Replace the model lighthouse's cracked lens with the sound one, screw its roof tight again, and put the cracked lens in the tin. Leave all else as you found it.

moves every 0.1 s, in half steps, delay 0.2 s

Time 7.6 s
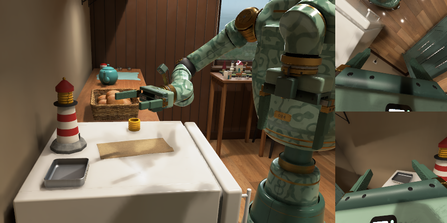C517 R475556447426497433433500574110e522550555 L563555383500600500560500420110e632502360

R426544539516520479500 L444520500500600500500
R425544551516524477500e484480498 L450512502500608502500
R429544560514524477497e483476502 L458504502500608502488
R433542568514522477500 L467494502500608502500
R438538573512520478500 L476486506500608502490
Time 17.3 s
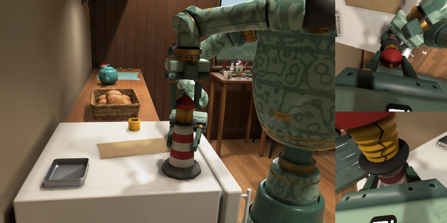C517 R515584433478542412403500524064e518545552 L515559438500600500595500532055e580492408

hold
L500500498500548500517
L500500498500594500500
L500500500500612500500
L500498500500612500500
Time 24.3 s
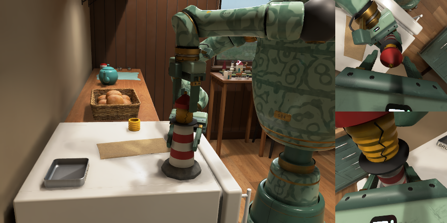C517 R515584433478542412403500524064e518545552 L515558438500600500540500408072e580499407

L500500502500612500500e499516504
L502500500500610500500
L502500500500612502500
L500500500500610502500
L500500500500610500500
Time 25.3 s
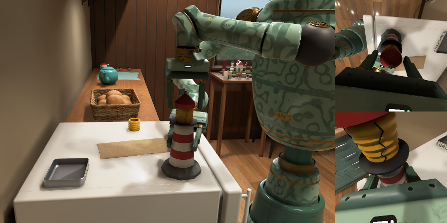C517 R515584433478542412403500524064e518545552 L515558438500600500401500512072e580511408

L502500500500608502500
L500500500500610502500
L500500500500612500500
L500498500500610500500
L500500500500594500473
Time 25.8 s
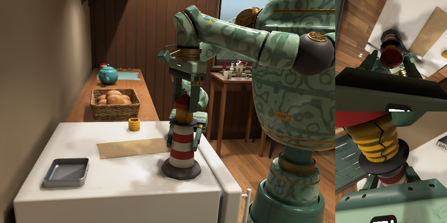C517 R515584433478542412403500524064e518545552 L515558438500600500461500592072e580517410

L502500500500518500500
L502500500500434500500
L500498498500396500500
L500498498500388500500
L500498498500388500500
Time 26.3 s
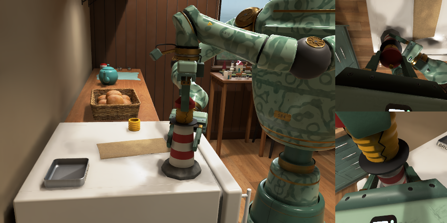C517 R515584433478542412403500524064e518545552 L515558438500600500496500600054e580518411

L500498500498388500500
L500498500498390500500
L500498500500388498500
L500498500500390498500
L500498500499388498500
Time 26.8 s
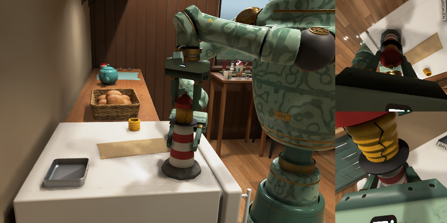C517 R515584433478542412403500524064e518545552 L515558438500600500411500546054e580513408

L500498500499388498500
L500498500500388498500
L500498500500390498500
L500498500500390498500
L500498500500388498500
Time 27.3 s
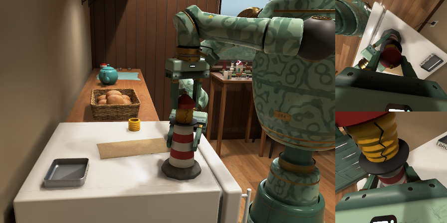C517 R515584433478542412403500524064e518545552 L515558438499600500410499456054e580507406

L500498500502390499500
L498498500502390499500
L498498500502388499500
L498498500502386499500
L498498500502388500500
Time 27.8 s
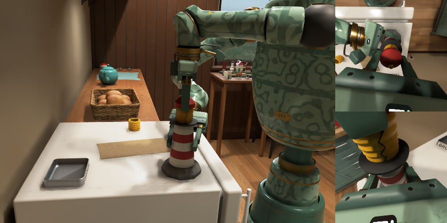C517 R515584433478542412403500524064e518545552 L515558438500600499503499400054e580501407

L498498500502390500500
L498498500502388500500
L498498500502386500500
L498498500500388500500
L499498498500390500500e501468511
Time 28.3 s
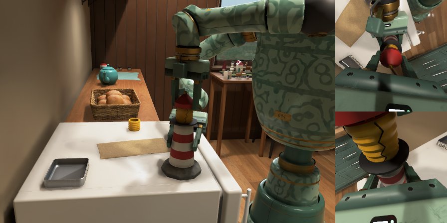C517 R515584433478542412403500524064e518545552 L515558438501600499588499453054e580495408

L499498498500396502500
L499498498500434502500
hold
hold
hold
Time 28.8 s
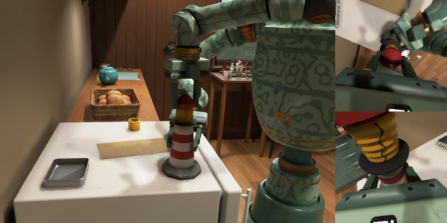C517 R515584433478542412403500524064e518546552 L515558438500600500591500541054e580488410

L500498498500546500518
L500498498500594502500
L500500498500612502500
L500500500500610502500
L500500502500610500500
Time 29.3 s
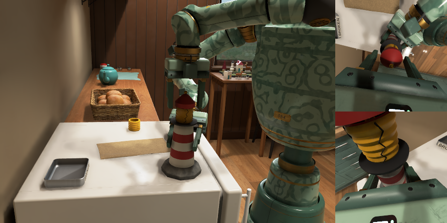C517 R515584433478542412403500524064e518546552 L515558438501600500598499520073e580490409

L502500500500612500500
L502500500500610500500
L500500500500612500500
L500500500500610502500e498518500
L502498500500610502500
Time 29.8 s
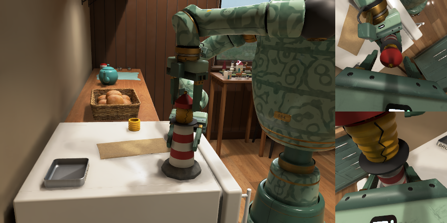C517 R515584433478542412403500524064e518545552 L515558438500600500566500425072e580498407

L502498500500610500500
L500500500500612500500
L500500500500610500500
L502500500500612500500
L502500500500612502500
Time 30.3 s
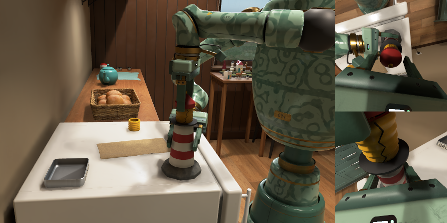C517 R515584433478542412403500524064e518545552 L515558438500600500458500409072e580504407

L500500500500610502500
L500500500500610500500
L500500500500612500500
L500500500500610502500
L502500500500610502500
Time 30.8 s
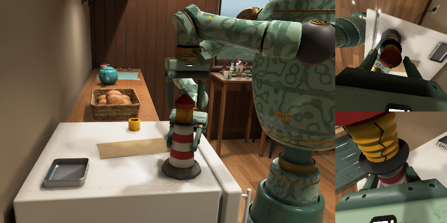C517 R515584433478542412403500524064e518545552 L515558438500600500400500491072e580510408

L502498500500610500500
L502500500500610500500
L500500500500612502500
L500500500500610502500
L500500500500610500500
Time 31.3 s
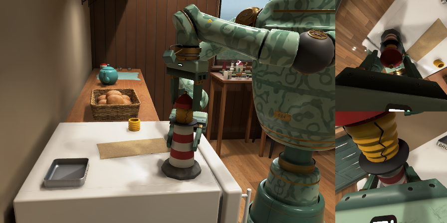C517 R515584433478542412403500524064e518545552 L515558438500600500442500582072e580516410

L500500500500610500500
L502500500500612500500
L502500500500596500473e502502499
L500498500500518500500
L500498498500434500500
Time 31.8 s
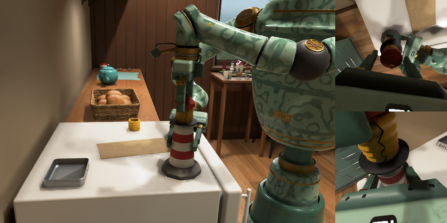C517 R515584433478542412403500524064e518545552 L515558438500600500542500591072e580520412

L500498498500396500500
L500498498500386500500
L500498498500386500500
L500498498500386500500
L500498498500386500500
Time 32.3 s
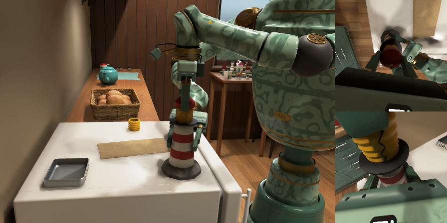C517 R515584433478542412403500524064e518545552 L515558438500600500497500600055e580517410

L500498498500388498500
L500498498500388498500
L500498498500386498500
L500498498499386498500
L500498498499388498500
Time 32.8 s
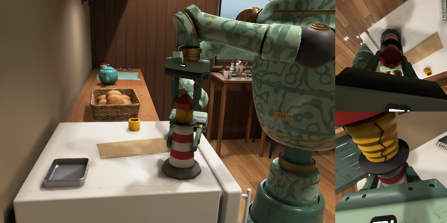C517 R515584433478542412403500524064e518545552 L515558438500600500412500548055e580511407

L500498498500388498500
L500498500500388498500
L500498500500390498500
L500498500500388498500
L500498500500390498500
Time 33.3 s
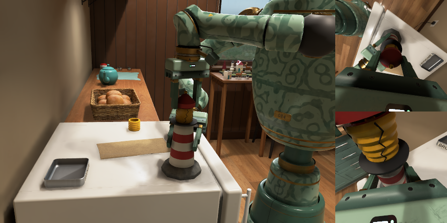C517 R515584433478542412403500524064e518545552 L515558438499600500415499447055e580505406

L500498500500390498500
L500498500502388499500
L500498500502388499500e501468504
L500498500502388499500
L500498500502388500500
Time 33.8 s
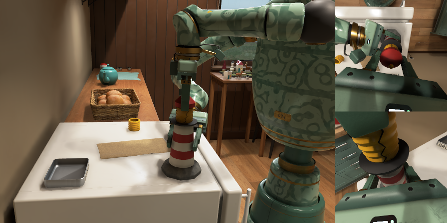C517 R515584433478542412403500524064e518545552 L515558438500600499503499400055e580499407

L500498500502388500500
L500498500502388500500
L500498500502388500500
L500498500500390500500
L500498500500388500500
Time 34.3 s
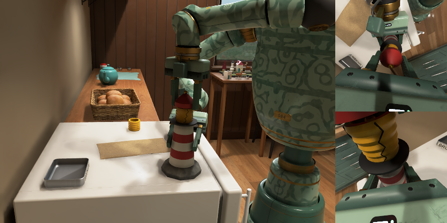C517 R515584433478542412403500524064e518545552 L515558438500600499589499454055e580491409

Re502502500 L500496500500396500500e502470517
L500492500500430500500
L500488500500466500500
L500492500500486500500
hold
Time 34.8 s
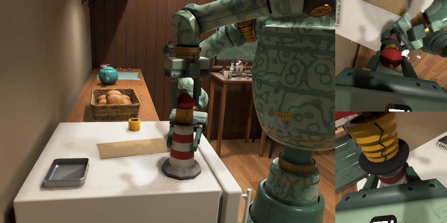C517 R515584433478542412403500524064e518546552 L515557438500600500590500543055e580485412

hold
hold
R502496500500500500500
hold
hold
hold
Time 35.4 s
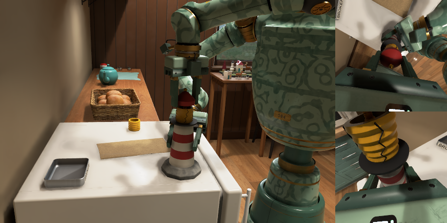C517 R515584433478542412403500524064e518546552 L515556438501600500588500548055e580484413

R501494502
hold
L502498500
hold
R502500500500500500510 L502496500
R502504500500500500507 L502490500500500502500
R503510503500500498526 L502482500
R503504505502500499500 L502470499500502500500
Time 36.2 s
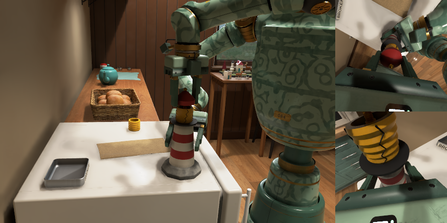C517 R515584433478542412403500524073e518545552 L515556438500600500588500548055e580484413

R502490507504500499500 L508458494500506500500
R502460515511498499500 L519448484500516500500
R504436524518494494500 L529442474500526500500
R506424524524492494500 L536440464500534500500
R505420522526492494488 L539438460500538500500
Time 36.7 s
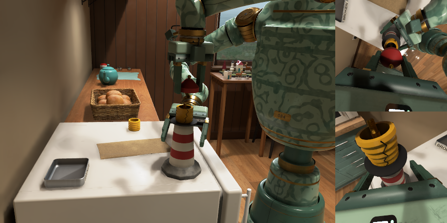C517 R515579436480547414403500522100e516542553 L517545436499600500592501540055e583478410

R505420520526492494500 L539440460500538498500
R504428516524494496497e475420494 L536446466500534498500
R503446511517494496500e484438492 L527460476500526498500
R502466507511496497500 L516476486498516500500
R501484504507498498500 L508490494
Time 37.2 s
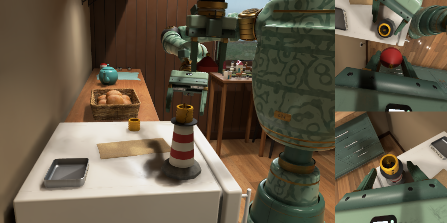C517 R516561441487564424401500516085e506519553 L526531427499600500599501511055e593469398

hold
R500498500
hold
hold
R500500498500500500494
R500506492
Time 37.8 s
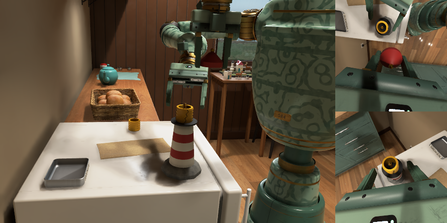C517 R516557442490569428401500514085e505513552 L529528425499600500600501504055e595468396

R500514484500500502484
R498520475
R497524472500500500497
R500520477
R500510485
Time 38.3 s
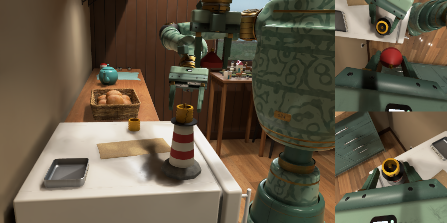C517 R516559438489568428401500514067e505515548 L529528425499600500600501504055e595468396

R500504494498500501500
hold
R502500500500500500500
R502498500500500500479
hold
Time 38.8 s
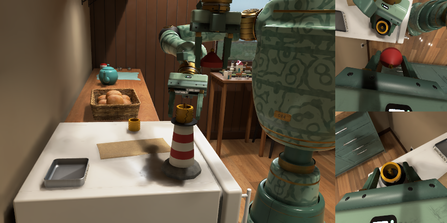C517 R516563435489568427401500514064e505518545 L529528425499600500600501504055e595468396

R500500500
hold
hold
R500500500500500500496
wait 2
R502480500
R502458500
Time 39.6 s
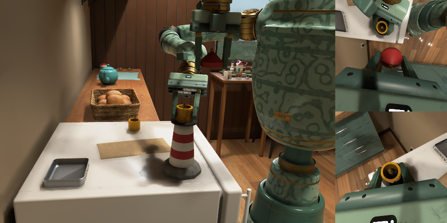C517 R516563434489568427401500514046e505518545 L529528425499600500600501504055e595468396

R500436500
R498426500
R488438507500508500500
R472462520500518500500
R446504540500532500500
